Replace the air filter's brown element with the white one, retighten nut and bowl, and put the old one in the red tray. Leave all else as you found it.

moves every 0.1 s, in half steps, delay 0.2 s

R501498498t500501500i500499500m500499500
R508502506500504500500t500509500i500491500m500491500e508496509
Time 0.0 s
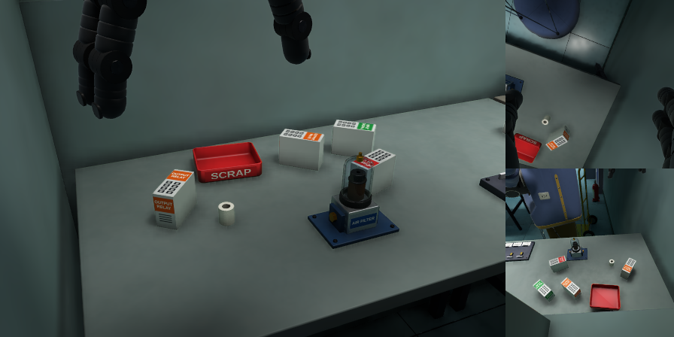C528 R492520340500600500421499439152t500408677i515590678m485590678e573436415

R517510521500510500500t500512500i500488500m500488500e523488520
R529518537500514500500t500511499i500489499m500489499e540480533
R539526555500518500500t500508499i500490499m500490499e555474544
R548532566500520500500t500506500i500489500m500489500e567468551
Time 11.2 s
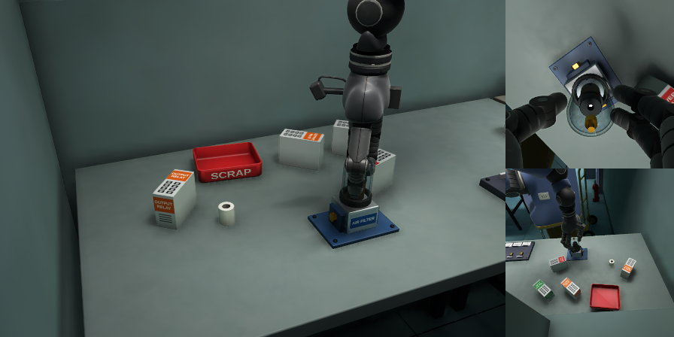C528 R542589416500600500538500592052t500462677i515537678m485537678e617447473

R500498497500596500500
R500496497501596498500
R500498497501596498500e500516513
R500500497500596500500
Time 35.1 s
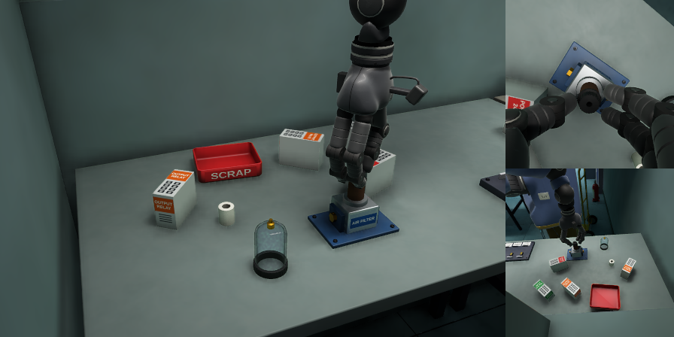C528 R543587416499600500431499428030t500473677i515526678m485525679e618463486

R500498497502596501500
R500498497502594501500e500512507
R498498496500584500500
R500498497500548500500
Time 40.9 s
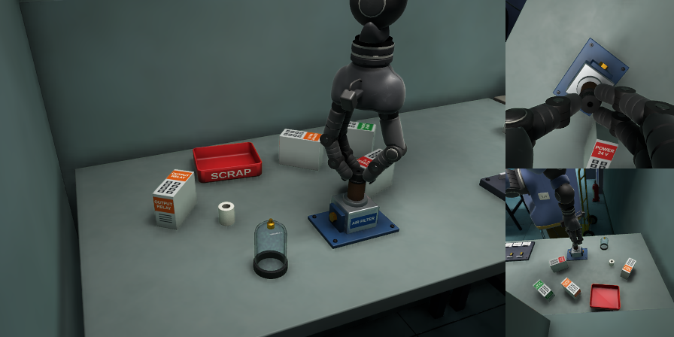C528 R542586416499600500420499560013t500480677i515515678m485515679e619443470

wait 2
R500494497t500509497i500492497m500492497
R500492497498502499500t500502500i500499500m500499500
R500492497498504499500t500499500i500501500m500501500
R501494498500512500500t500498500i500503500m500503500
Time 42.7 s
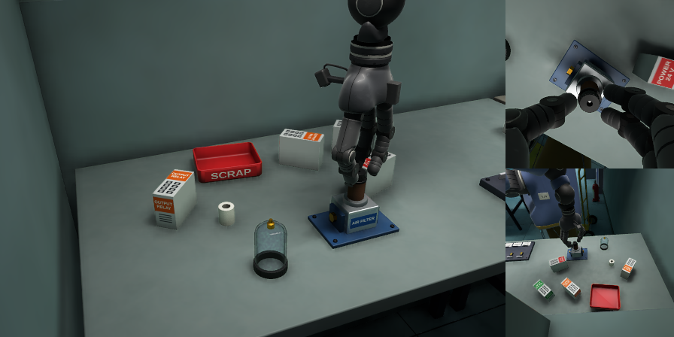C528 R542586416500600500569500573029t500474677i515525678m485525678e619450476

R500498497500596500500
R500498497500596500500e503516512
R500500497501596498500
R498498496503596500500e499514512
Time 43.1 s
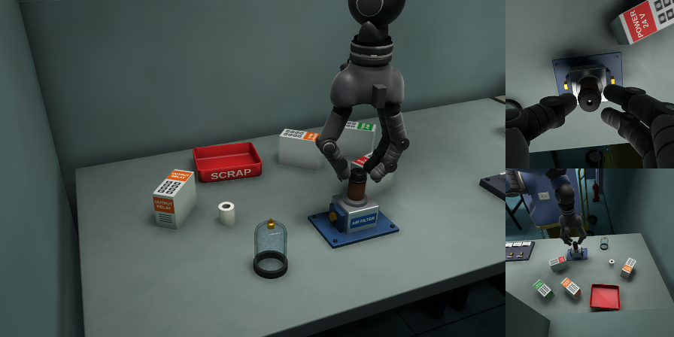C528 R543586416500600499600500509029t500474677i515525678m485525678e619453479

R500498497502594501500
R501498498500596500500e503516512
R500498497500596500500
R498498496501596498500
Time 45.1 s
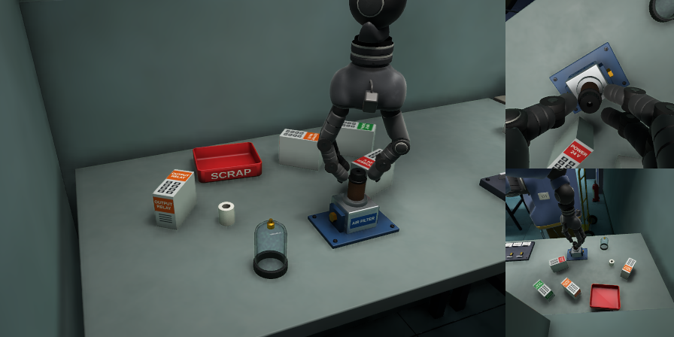C528 R542586416500600500404500528029t500474677i515525678m485525678e617466487

Rt500502500i500497500m500498500
Rt500505500i500494500m500495500
Rt500505500m500495500
Rt500505500i500494500m500495500
Rt500501500i500494500m500495500
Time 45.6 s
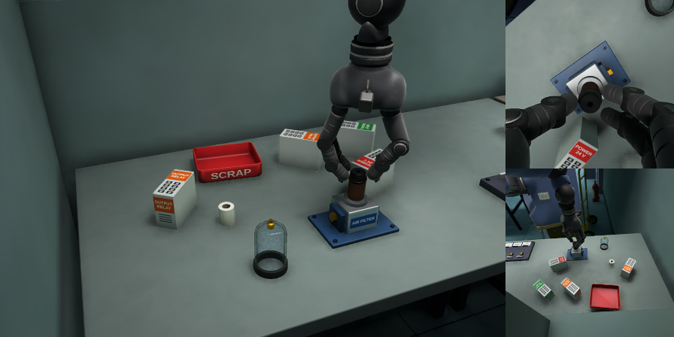C528 R542586416500600500405500530025t500476677i515523678m485523678e617467487

Rt500499500i500494500m500495500
Rt500499500i500494500m500495500
Ri500497500m500494500
Rt500506498i500496498m500497499
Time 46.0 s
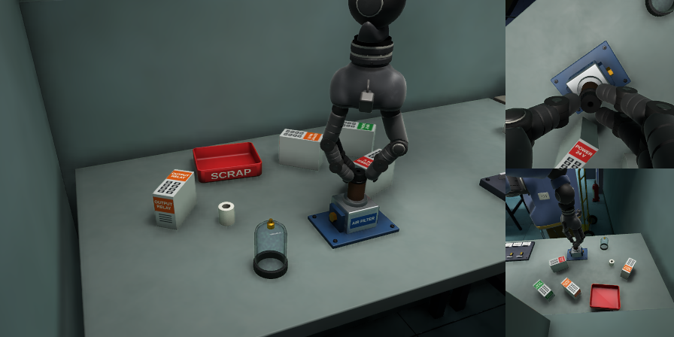C528 R542586416500600500405500530017t500477677i515516679m485517678e617467487

Rt500512496i500493496m500494497
Rt500516494i500489495m500491495
R500498497500480500500t500514495i500490496
R500498497500452500500t500514495i500489496m500490496
R500498497500430500500i500488495e507494500
R500498497500414500500t500515494i500487495m500489496
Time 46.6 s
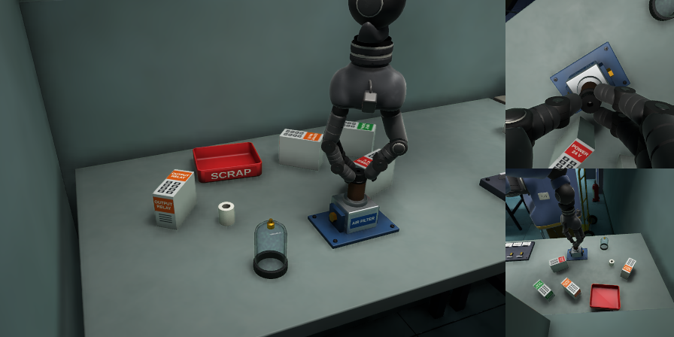C528 R542586416500600500402500520013t500479676i515514678m485515678e617467487

R500498497500408500500e506490495
R500498497500406500500
R500498497498406499500e504490495
R498498496498404499500
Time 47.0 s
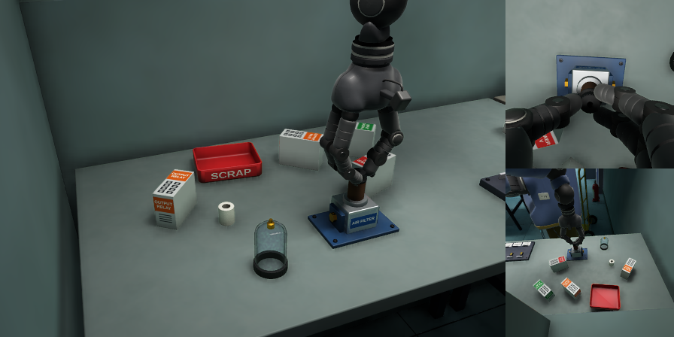C528 R543586416499600500409499458013t500479676i515514678m485515678e618465486

R498498496500406500500e502490494
R498498496500406500500
R499498494500406500500e500488493
R498498496500406500500
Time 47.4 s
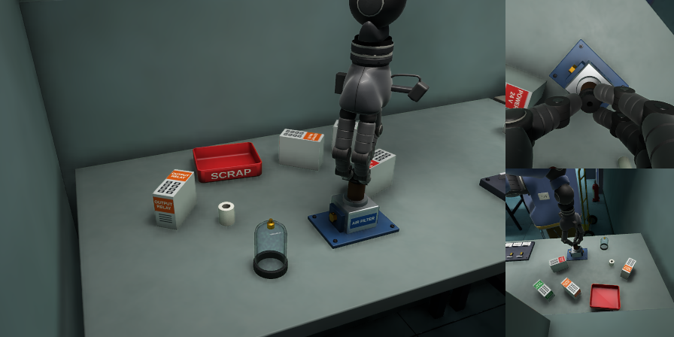C528 R543586416500600499458499409013t500479676i515514678m485515678e618462485

R499498494500404500500
R499498494500404500500e502488491
R499498494500406500500
R499498494500406500500
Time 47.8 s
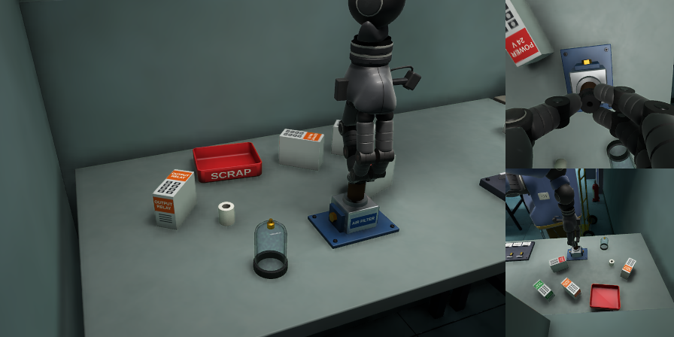C528 R542586416500600499528499404013t500479676i515514678m485515678e618460484

R499498494500406500500e502488494
R501498496500406500500
R499498494500404500500e503486492
R501498496499402502500
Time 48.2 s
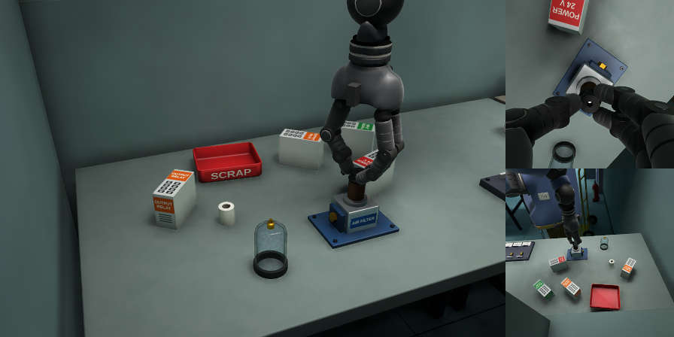C528 R542586416501600500583499444012t500479676i515514678m485515678e618456481

R501498496499400502500e505488494
R501498496500402500500
R501498496500402500500
R501498496500400500500e505490494
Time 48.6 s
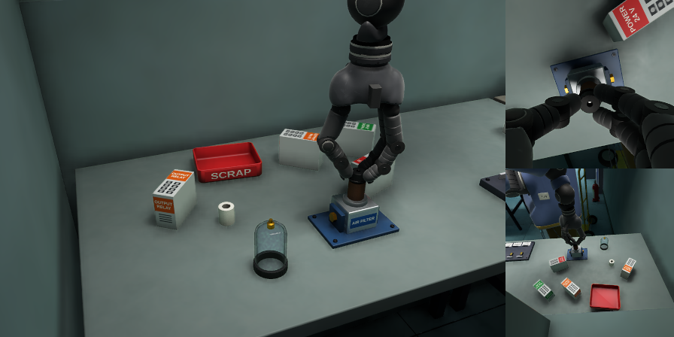C528 R542586416500600500599500514013t500479676i515514678m485515678e618453479

R501498496499400502500
R501498496498402499500e505488494
R501498496498402499500
R501496496500400500500e504486491
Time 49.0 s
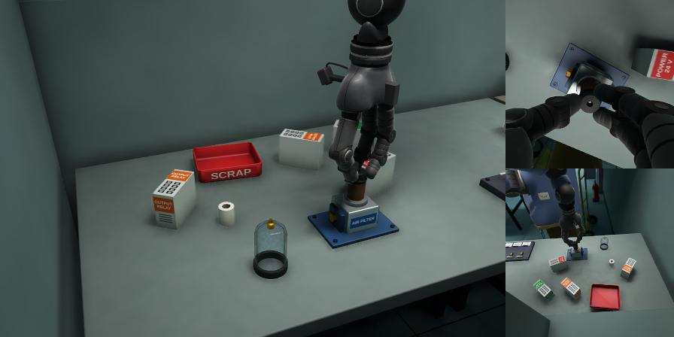C528 R542586416500600500564500577013t500479676i515514678m485515678e618450477

R502496497499400502500
R502496497498402499500e507486490
R501496498498402499500
R500494497498402499500e504486491
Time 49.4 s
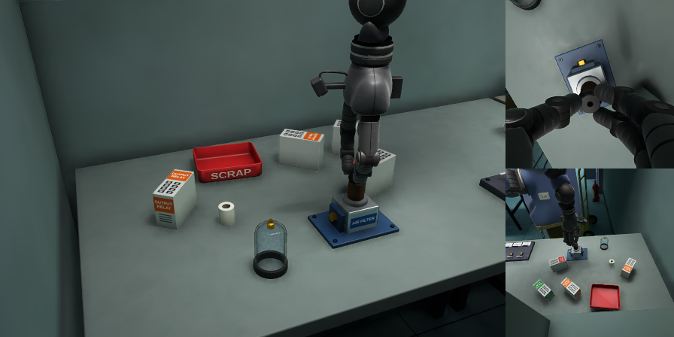C528 R542586416500600501495499600013t500479676i515514678m485515678e619447474

R501494498498404499500
R500494497500414500500
R500494497500448500500
hold
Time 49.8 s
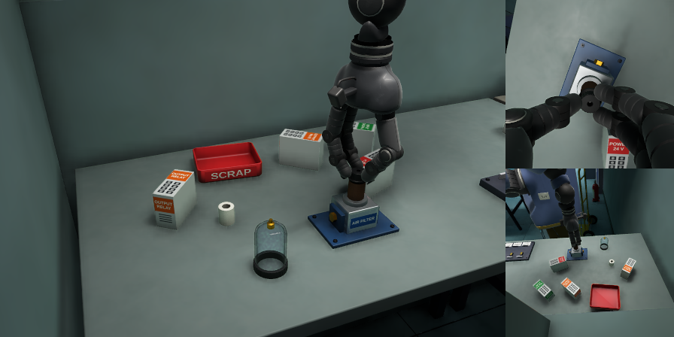C528 R542586416500600500431500572013t500479676i515514679m485515678e619444471

hold
R500498497500500500500
hold
hold
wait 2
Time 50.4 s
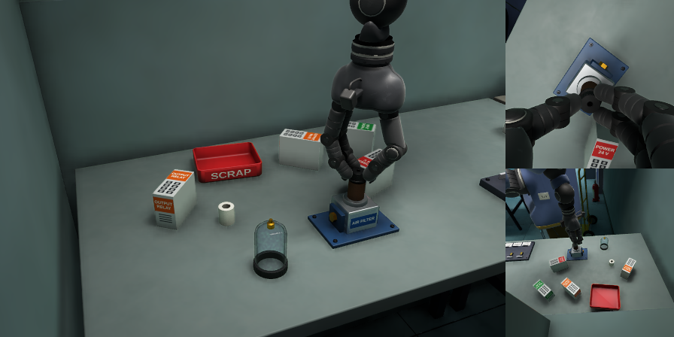C528 R542586416499600501421499561013t500479676i515514678m485515678e619443471

R500496497t500508497i500493497m500494497
R500494497t500501500i500499500m500499500
R500494497500504500500t500499500i500501500m500501500
R500494497500514500500t500497500i500503500m500503500
R500496497500544500500t500497500i500504500m500504500
R500498497500578500500t500494500i500510500m500508500e500514513
R500502497500594500500t500496500m500507500
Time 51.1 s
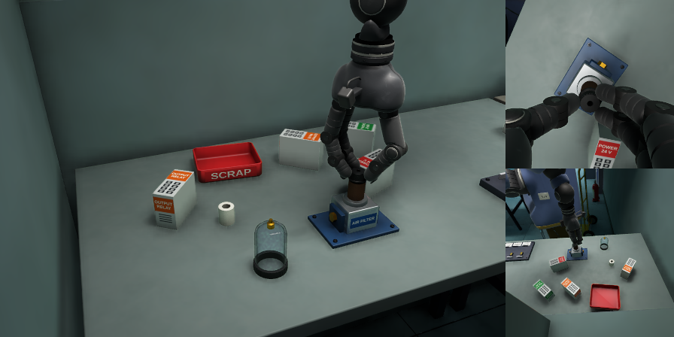C528 R542586416499600500426499567018t500477677i515516679m485518678e620443471

R500502497501596498500t500499500
R500500497501596498500i500502500e498516513
R500498497500596500500i500500499
R501500496502596501500e502516514
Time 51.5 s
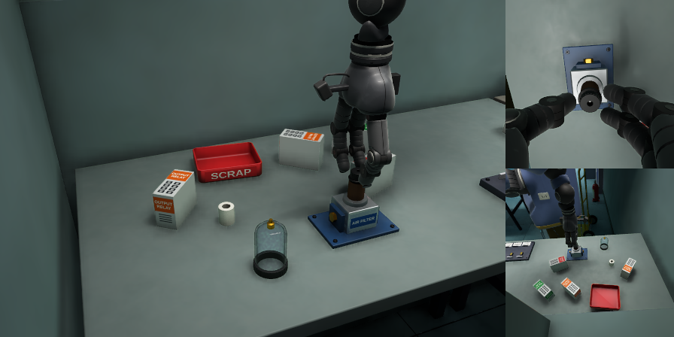C528 R542586416500600500486500599030t500473677i515525679m485525678e619447474

R502500497503596500500
R500498497501596498500e499514512
R497498498500596500500
R500498497502596501500e502516514
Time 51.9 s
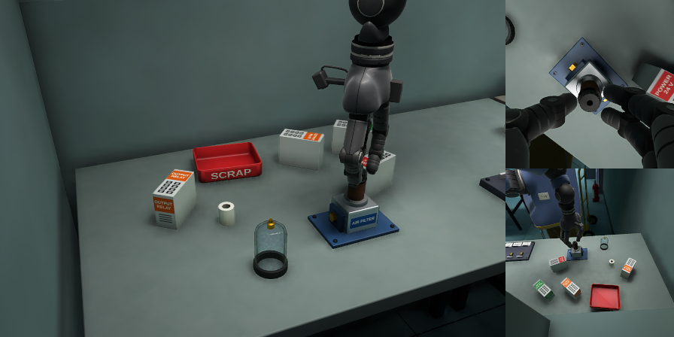C528 R543586416500600500554500584029t500473677i515525678m485525678e619450476

R501500496502596501500
R500498497500596500500e500516513
R500498497501596498500
R500498497501596498500
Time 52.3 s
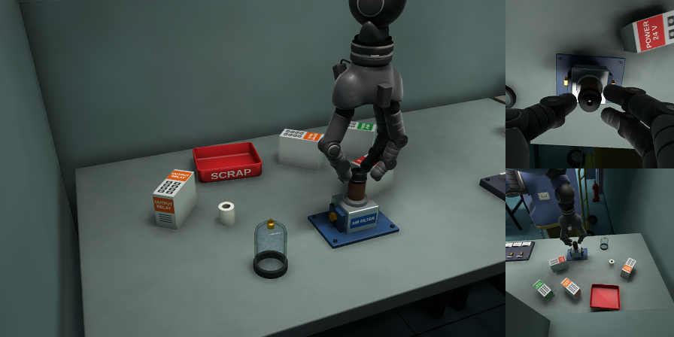C528 R543586416500600500596500527029t500473677i515525678m485525678e619453479

R500498497500596500500e503518512
R500498497502596501500
R500498497503596500500
R500498497501596498500e500516510
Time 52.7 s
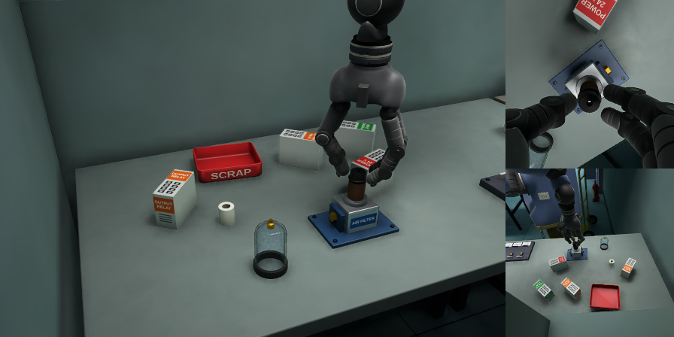C528 R542586416500600499590500457029t500473677i515525678m485525678e618456481

R500498497500596500500
R500498497502596501500e502514511
R500500497500596500500
R499498494500594500500e502516511
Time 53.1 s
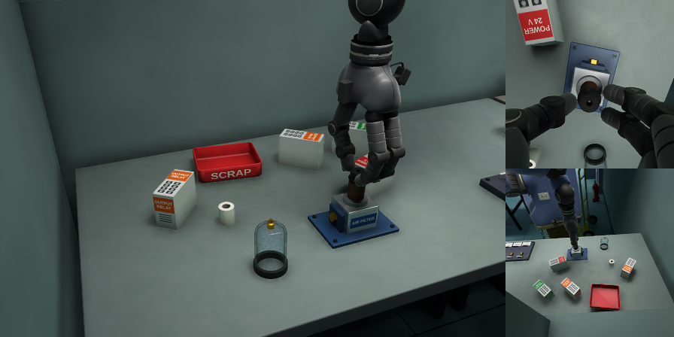C528 R542586416500600499539500408029t500473677i515525678m485525678e618459483

R500498497501594498500
R500498497501596498500e500512507
R500498497500596500500
R501498496502596501500
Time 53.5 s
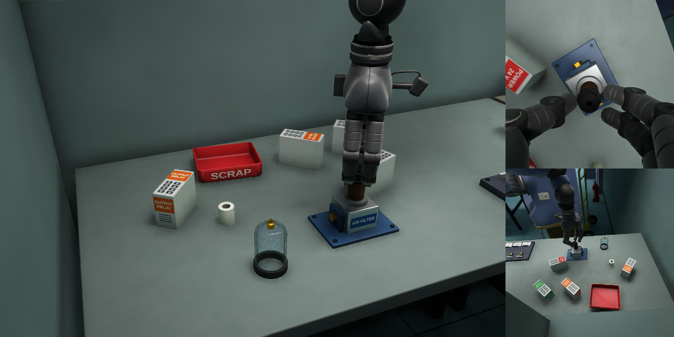C528 R542586416500600500470500405029t500473677i515525678m485525678e618462485

R501498496503596500500e498512509
R500498497501596498500
R500498497500596500500e503514510
R500500497500596500500
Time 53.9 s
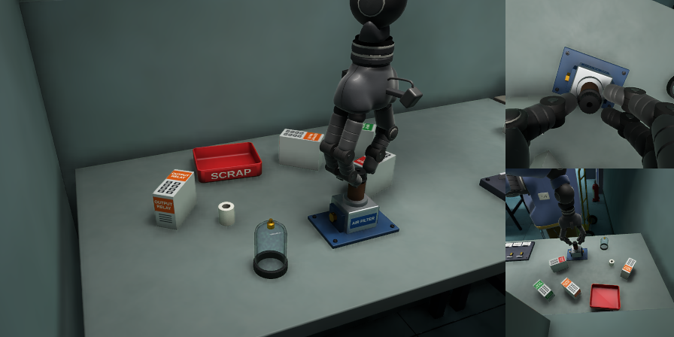C528 R543586416500600500414500448029t500473677i515525678m485525678e617464486

R500498497502596501500e501514508
R500498497502586501500
R500498497500548500500
R500498497500514500500
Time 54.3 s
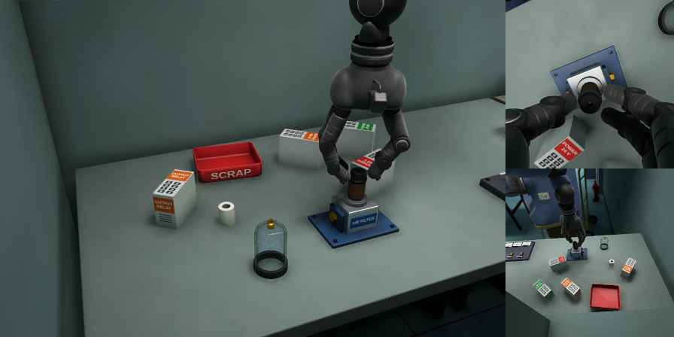C528 R542586416499600500401499517029t500473677i515525678m485525678e617467487

R500498497500502500500
R500498497
Rt500505500i500495500m500494500
hold
Rt500505500m500494500
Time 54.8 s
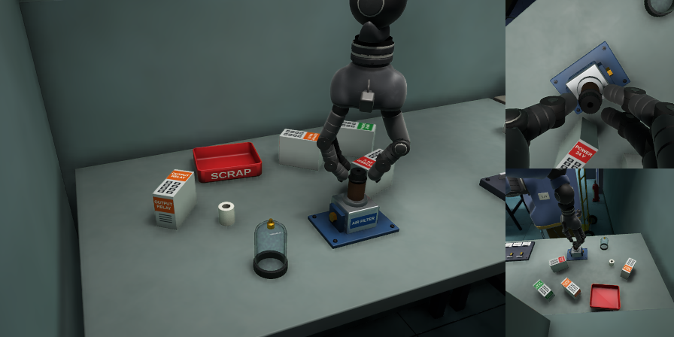C528 R542586416499600500405500530029t500473677i515525678m485525678e617468488

Ri500495500m500494500
Rt500500499i500495500m500494500
Ri500495500m500494499
Ri500495500m500499499
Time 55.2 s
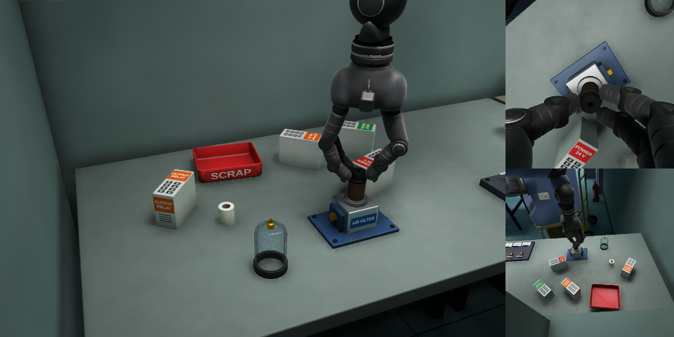C528 R543586416500600500405500530019t500478677i515520678m485518678e617468488

Ri500495500
Rt500500501i500495500
Rt500503499i500498499m500496499
Rt500509497i500494497m500491497
Rt500511496i500493496m500490497
R500498497501492498500i500492497
R500496497500466500500i500492497e504494498
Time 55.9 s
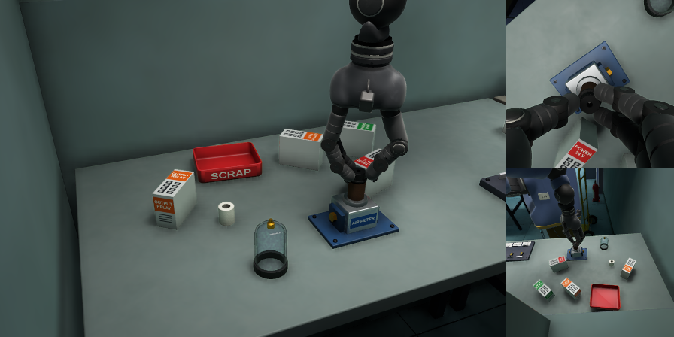C528 R542586416499600500405500530014t500478676i515514678m485515678e617468488

R501498496500440500500
R501498496500420500500t500511496i500491496m500490496e505492496
R500498497498408499500t500513495i500489496m500488496
R500496497498402499500t500515494i500488495m500487495e505490496
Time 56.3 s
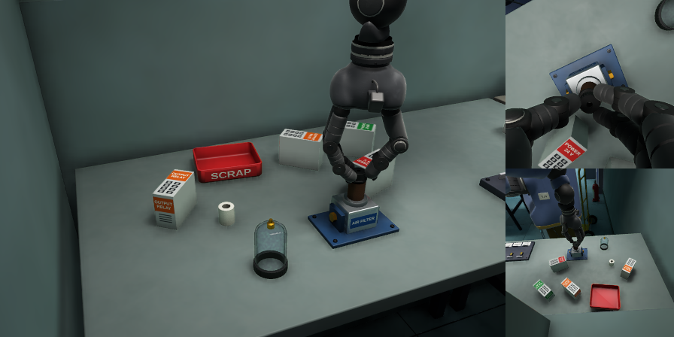C528 R542586416499600500400499507014t500478676i515514678m485515678e617467487

R500496497500404500500
R500498497500404500500
R500498497501404498500t500513495e502490494
R500498497500402500500
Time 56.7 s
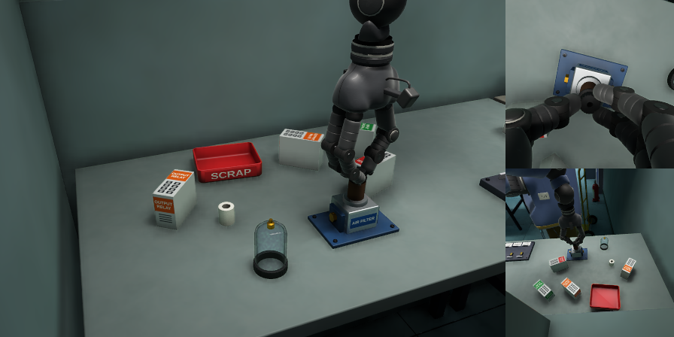C528 R542586416499600500419499441012t500479676i515513678m485515678e618464486

R500498497500402500500e505488494
R500498497500404500500
R500498497500404500500e500488493
R500498497500404500500
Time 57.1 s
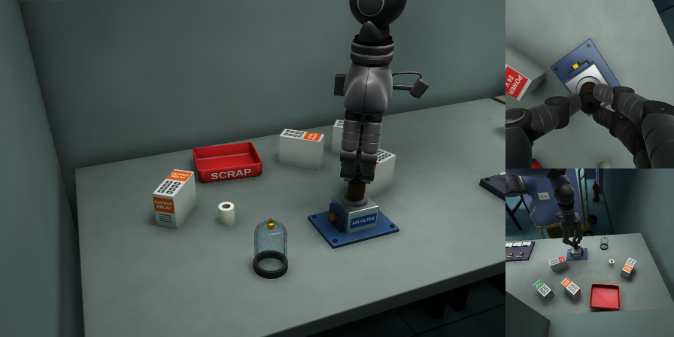C528 R543586416500600499479499402012t500479676i515513678m485515678e618462485

R498498496500402500500e503488492
R498498496500402500500
R500498497500404500500e503488492
R500498497500404500500
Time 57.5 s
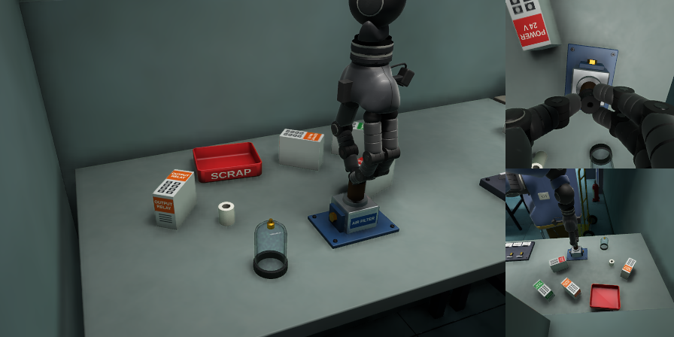C528 R542586416500600500549500413012t500479676i515513678m485514678e618458483

R499496494500404500500
R498498496500404500500e503488492
R500498497498402499500
R501496496498402499500e505488494
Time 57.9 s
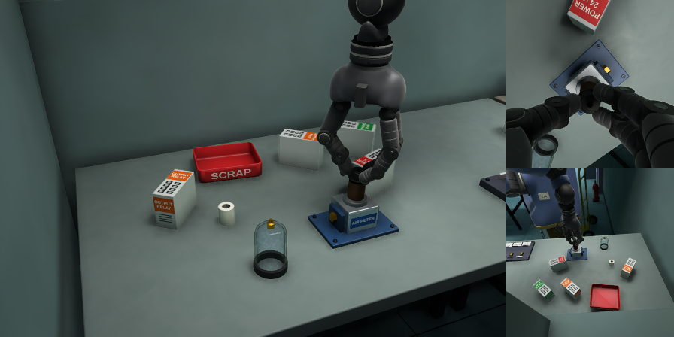C528 R542586416500600500594500467012t500479676i515513678m485514678e618456481

R501498496499404502500
R501498496499404502500e505488494
R501498496500402500500
R499496494500402500500e503488492
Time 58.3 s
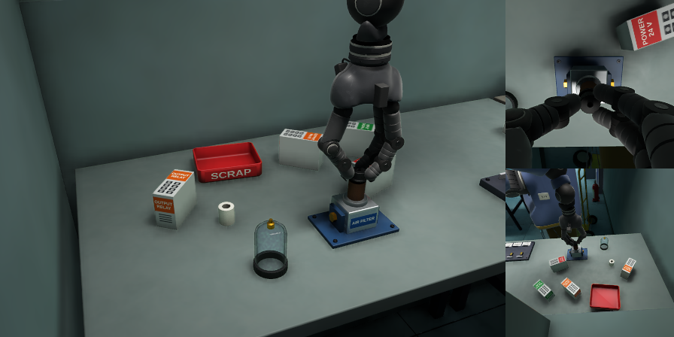C528 R542586416500600500593500538012t500479676i515513678m485514678e619453478

R501496496498404499500
R501496496498404499500e506488492
R501496496498402499500
R501494496500402500500e506486492
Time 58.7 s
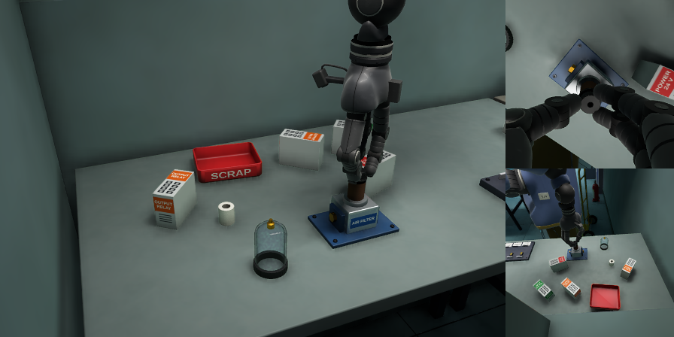C528 R542586416500600500544499590012t500479676i515514678m485514678e619449476

R501496496499404502500
R501496496498430499500e505492496
R500496497498468499500
R500496497500492500500
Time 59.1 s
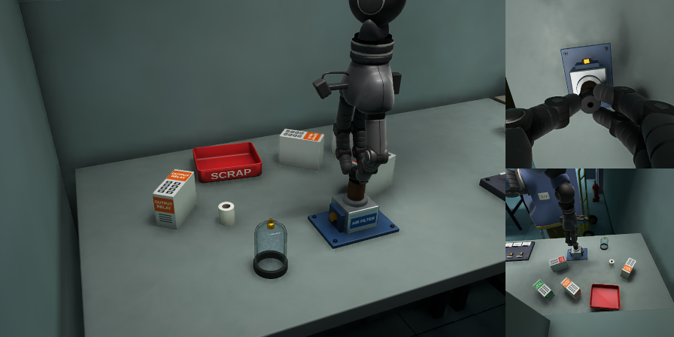C528 R542586416500600501474499596012t500480675i515514678m485515678e619446473

Rt500510496i500489495m500488495
Rt500507498i500491496m500490496
R501494496500508500500
R501486496500518500500
